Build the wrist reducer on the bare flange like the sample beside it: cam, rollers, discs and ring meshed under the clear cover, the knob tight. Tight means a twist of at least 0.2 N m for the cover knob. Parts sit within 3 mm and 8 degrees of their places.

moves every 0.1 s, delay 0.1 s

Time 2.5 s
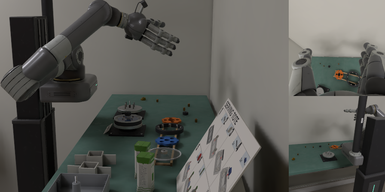C513 R522525639589531533518543412152t500408676i530590678m500590678r470590678e396561569

hold
B495500500
B483500500
B468500500
B456500500
B449500500
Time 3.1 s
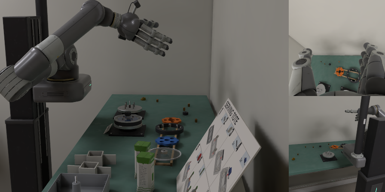C513 R510525639589531534518543412152t500408676i530590678m500590678r470590678e383561569

B449500500
B455500500
B466500500
B481500500
hold
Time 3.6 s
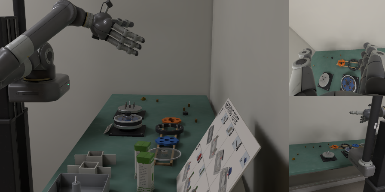C513 R488524640589531533518543412152t500408676i530590678m500590678r470590678e362561570

hold
hold
hold
hold
Ri500506497r500506497
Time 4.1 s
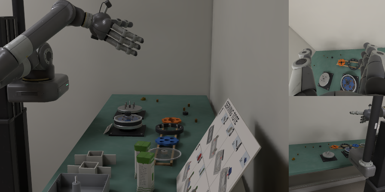C513 R489525640589531533518543412152t500408676i530590678m500590678r470590678e362561570

Ri500517492r500517492
Ri500524487r500524487
Ri500526483r500526483
Ri500518486r500518486
Ri500511491r500511491
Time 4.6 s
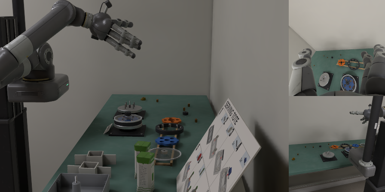C513 R489525640589531533518543412152t500407676i530620661m500590678r470620661e362561570

hold
hold
R510503501499502501500t500504500m500496500
R522506502498503503500t500512500m500488500
R533510507497504505500m500489500
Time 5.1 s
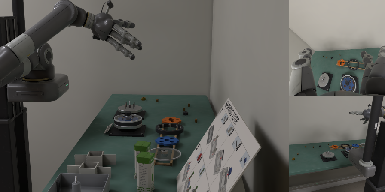C513 R493526641589534531515542411148t500413677i530625656m500584679r470625656e366556569

R538513512497505505500t500510499m500490499
R537515522497506505500t500508499m500490499
R533515533497506506500t500507500m500489500
R526515542497506506500t500507500m500488500e556454506
R519515547497506505500t500507500m500488500
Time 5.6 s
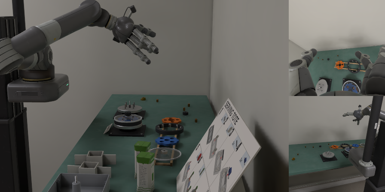C513 R512535655587545520502538408117t500426676i530625656m500566678r470625656e391533568

R511515549497505505500t500507500m500488500
R504515551497505505500t500508500m500488500
R499515552497505505500t500508500m500488500
R496516551498505505500t500509500m500488495
R495515547498505505500t500509500m500488489
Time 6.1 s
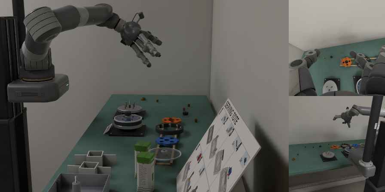C513 R514544682583554510489534406087t500437676i530625656m500547677r470625656e421508584

R494515544498504506500t500510499m500487483e550480540
R492516543498504506500t500510499m500490487e557499540
R491518543499505507500t500510499m500497493e558507544
R489519543499506507500t500512492m500498498e555509550
R486521544498506507500t500512488m500499500e550509553
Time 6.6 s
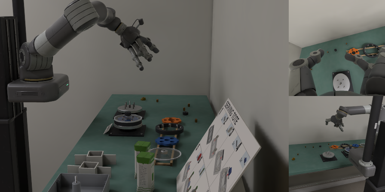C513 R510553706577564500476529407058t500452674i530625657m500533660r470625656e451506608

R486523543498506508500t500512484e545512557
R485525542499507509500t500509492i500499501m500497499r500499501e539514559
R485527542499508510500t500507501i500495504m500488495r500495504e534517559
R485528541499508511500t500497503i500499500m500501500r500499500e530523559
R487529541500508511500t500499497i500501499m500504502r500501499e524525556
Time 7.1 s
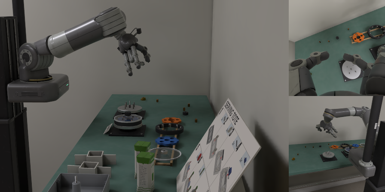C513 R501568730563577488458520412037t500465663i530622659m500526657r470622659e472515640

R489530541501509510500t500500495m500505502e519527553
R491531541501508510500t500504498i500497503m500492497r500497503e515530551
R494530542501508510500t500498501i500501500m500501500r500501500e511531548
R497529542502508510500t500500499i500501499r500501499e507532546
R499529543503507510500e503532545
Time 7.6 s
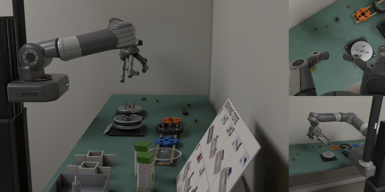C513 R496585753543588480440511421041t500465659i530624658m500530659r470624658e479531669

R501528544503507509500e500533541
R502527544504507509500e497533541
R502527544504507508500e493529541
R504527543504506508500e491529540
R504526544505506508500e488527540
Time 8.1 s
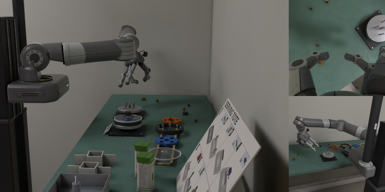C513 R497601778523595479428502431043t500466658i530625657m500532660r470625657e476547694

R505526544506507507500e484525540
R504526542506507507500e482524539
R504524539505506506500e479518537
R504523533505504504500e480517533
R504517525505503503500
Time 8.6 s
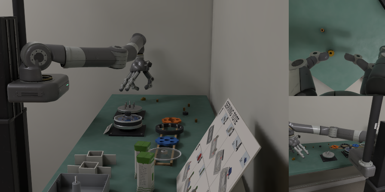C513 R498616800507598483420496441043t500466658i530625657m500532660r470625657e465557717

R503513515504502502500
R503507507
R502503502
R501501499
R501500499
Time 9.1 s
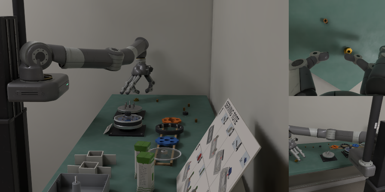C513 R498620804505599486419496442043t500466658i530625657m500532660r470625657e462560721

hold
hold
hold
R496495497502499501500
R490491493505497503500
R484492488507494506500e516517470
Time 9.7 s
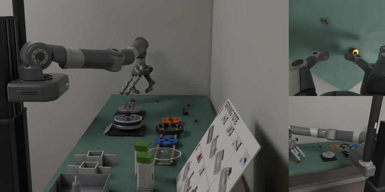C513 R497619804504599489420497441043t500466658i530625657m500532660r470625657e465561716

R480496486508492508500
R479499486509492508500
R480500486508493508500
R484503488506494507500
R488506492504496506500
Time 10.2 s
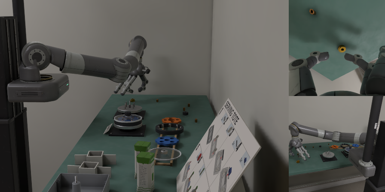C513 R486617797492600504429498430043t500466658i530625657m500532660r470625657e471573699

R493507497502498504500
R498505499
R500504500
hold
R500501500
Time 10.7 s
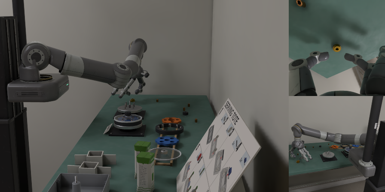C513 R484620795488599507431497428043t500466658i530625657m500532660r470625657e471576697

hold
hold
R500504500
R499509499501499500500
R499511499501498500500
R499510499
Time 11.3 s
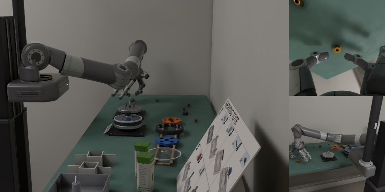C513 R483623795488599507432497427043t500466658i530625657m500532660r470625657e471578696

R499510500
R499510500
R500509500
R500508499
R500505499
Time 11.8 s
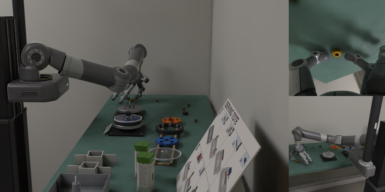C513 R483629795488599507432497427043t500466658i530625657m500532660r470625657e470581696

R500502500
hold
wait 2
Rt500507500m500496500
hold
Rm500496500
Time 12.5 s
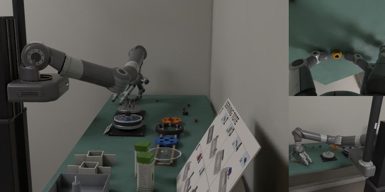C513 R483630795488599508432497427038t500468658i530625657m500530660r470625657e470582696

Rt500503500m500496500
Rt500502500m500496500
Rt500502500m500496501
Rt500503500m500496501
Rt500503500m500495500
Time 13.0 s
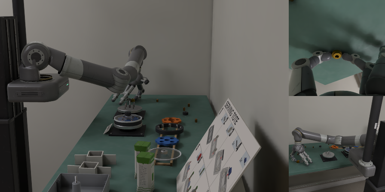C513 R483630795488599508432497427027t500474658i530625657m500523660r470625657e470582696

Rt500504500m500495500
Rt500499499m500498499
Rt500501498i500497503m500496497r500497503
Ri500493506m500495497r500493506
R500498499500499500500t500503499i500493506r500493506e499502501
R500492498500498500500i500492506r500492506
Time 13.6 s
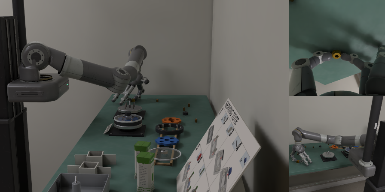C513 R483629795488599507433497426023t500474658i530619662m500521659r470619662e469582696

R500489495500496500500t500504499i500492506m500495499r500492506
R500488490500491500500i500492506m500494498r500492506
R500489485500487500500t500505498i500492505m500493498r500492505
R501490482499484500500i500492505r500492505e510483486
R500491481499483501500i500492505r500492505e510482484
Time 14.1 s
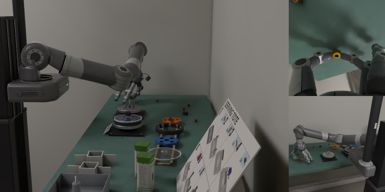C513 R483624789487599505448497414023t500475658i530607670m500521660r470607670e473576691

R500490480500482501500i500492505r500492505
R500491480500482500500
R500492480499482500500
R500492480499482501500
R500492480500482501500
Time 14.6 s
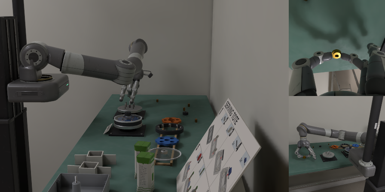C513 R483619779486599500478497403023t500475658i530599675m500521661r470599675e477570683

R501492480500482501500e507478485
R501492481499482500500e506477486
R500492480499482500500e504484485
R500493480500482501500
R500493480500482501500
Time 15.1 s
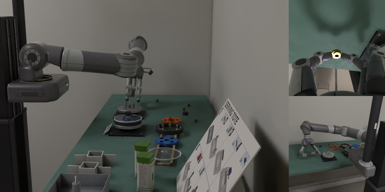C513 R483615766487599495517497401023t500475658i530599675m500521661r470599675e480559673

R500493480500482500500
R499493480499482500500
R500493480499483500500
R500494480500483501500e501488485
R500494480500482501500e500489484
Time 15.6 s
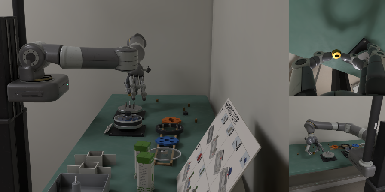C513 R483611755489599491549497413023t500475658i530599675m500521661r470599675e481551663

R500494480499482500500e500488485
R500493480499482500500e499486483
R499495480500482500500e499489484
R500494480500482500500
R500495480499482500500
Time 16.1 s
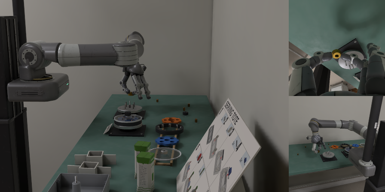C513 R483608744494599488577497436023t500475658i530599675m500521661r470599675e481544654

R499496480499483501500
R500495480500483501500
R500495479500482500500
R500495479499482500500e495489482
R499496480499482501500e495493483
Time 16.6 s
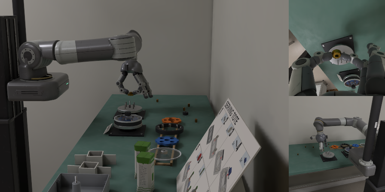C513 R483606732498599485594497467023t500475658i530599675m500521661r470599675e478537644

R499497480500483500500e494491481
R500498480500483500500e493488479
R500499480500483500500m500492496e493491481
R500500482499484501500e494495482
R500503485499487500500e495497486
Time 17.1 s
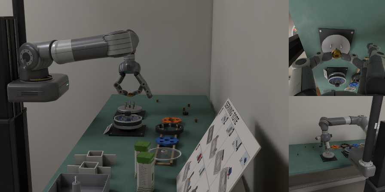C513 R483605721503599486600497500023t500475658i530599675m500521661r470599675e475533633

R500506489500490500500e495497488
R499507493500494500500e497500492
R500505497
R500504500
R500503500500500500500
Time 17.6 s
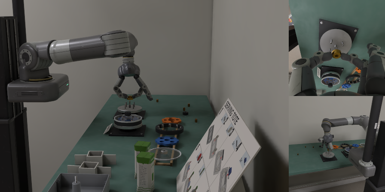C513 R483608718504599486599497510023t500475658i530599675m500521661r470599675e474533629

hold
R500500500
hold
hold
hold
R499502499501499500500
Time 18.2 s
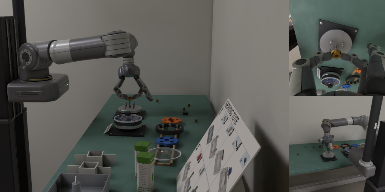C513 R483609718504599486599497510023t500475658i530599675m500521661r470599675e474533629

R498504499502499500500
R499506499502500500500
R500509500
R500509501
R500507501
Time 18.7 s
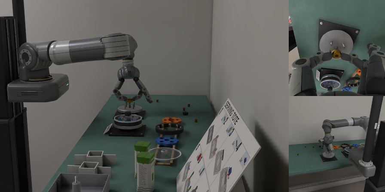C513 R483612718504599488599497511023t500475658i530599675m500521661r470599675e473536628

R500504500
R500502500
hold
hold
hold
R499500499500499500500
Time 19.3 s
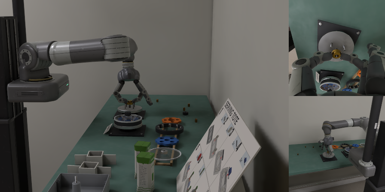C513 R483614718505599488599497511023t500475658i530599675m500521661r470599675e474537628

R499501499
R499503500
R500505500
R500506500
R499506500500500501500
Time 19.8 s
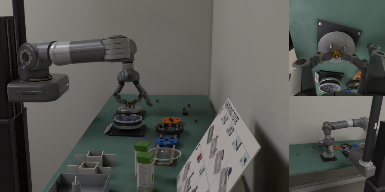C513 R483616718505599488599497511023t500475658i530599675m500521660r470599675e474538628

R499506500e501509501
R499506500e501509501
R500505500e500502499
R500503500e500501500
hold
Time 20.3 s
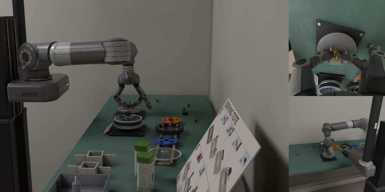C513 R483619718504599488599498511023t500475658i530599675m500521660r470599675e474541628

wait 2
R499501500t500502499m500496498
Rt500499500m500499500
R500501500t500498500m500501500
Rt500497500m500503500
Rt500495500m500505500
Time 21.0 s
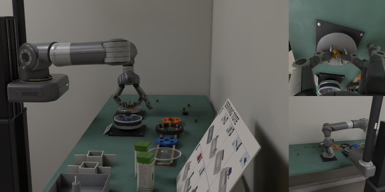C513 R483619718504599488599497511024t500474658i530599675m500522660r470599675e474541628

R500499500t500492500i500507496m500510500r500507496
R500491500i500514491m500507500r500514491
R499482500t500497500i500519487r500519487
R499476500
R500476500i500512491r500512491
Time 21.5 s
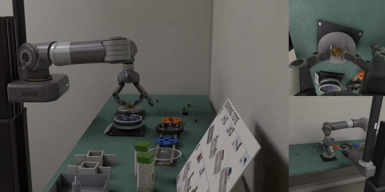C513 R482614718504599488599497511040t500467658i530615665m500531660r470615665e473536628

R501485500i500507494r500507494e499493500
Ri500504496r500504496
Ri500501499r500501499
Ri500505496r500505496
Ri500505496r500505496
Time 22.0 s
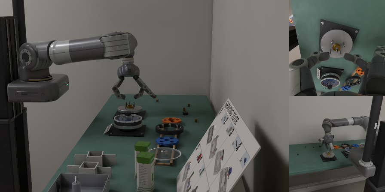C513 R483609718504599488599498512040t500467658i530621661m500531660r470621661e473534628

Rt500493507i500502498m500507506r500502498
Rt500478517m500525516
Rt500457519i500501499m500546518r500501499
Rt500451511i500503497m500549510r500503497
Rt500466503m500532501
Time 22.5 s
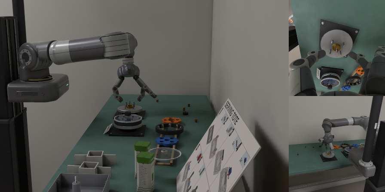C513 R483609718504599488599498511108t500437677i530622659m500568679r470622659e473534628

Rt500481498m500514498
Rt500492498i500504496r500504496
hold
R500498499t500502499i500503497m500496500r500503497
R504491498501502500500t500511499m500488500
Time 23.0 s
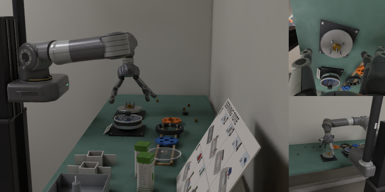C513 R483609718504599488599498511152t500409676i530622659m500590678r470622659e473534627

R510484496503506500500m500489500
R517484492506510500500t500510499i500503497m500490499r500503497
R522489490508513499500t500508500m500490500e491511477
R526493488509514499500t500507500m500489500e491518478
R528495488509515499500t500507500m500488500
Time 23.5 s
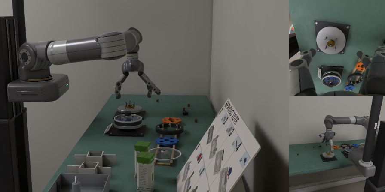C513 R491602714503600498600497494125t500424676i530621660m500572678r470621660e469537618

R528498488509516498500t500507500m500489500
R528499488509516497500t500507500m500489500
R527500488509516496500t500508500m500488500e489523481
R527501488509516496500t500508500m500488500
R527503488508516495500t500509500m500488500
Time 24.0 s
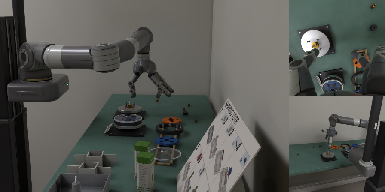C513 R507601708509599513593496463097t500434676i530621661m500554678r470621661e463548607

R527503488508516495500t500509500m500488500
R527503489508516494500t500509500m500488500e490522489
R527504488507516493500t500509500m500488500e490523490
R526505488507516493500t500509500m500488500e490524492
R527505489507516493500t500511500m500487500
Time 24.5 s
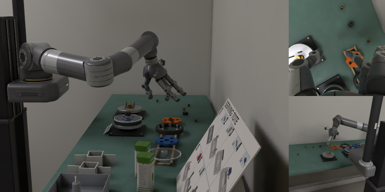C513 R522603702525594522576495436066t500446676i530621661m500536678r470621661e457560601

R527506489506516493500t500511500m500489500
R526506489506516492500t500512500m500494500
R526507490505516491500t500512500m500496500
R526508490505516491500t500513500e495506496
R527508490504516491500t500513500e497495495
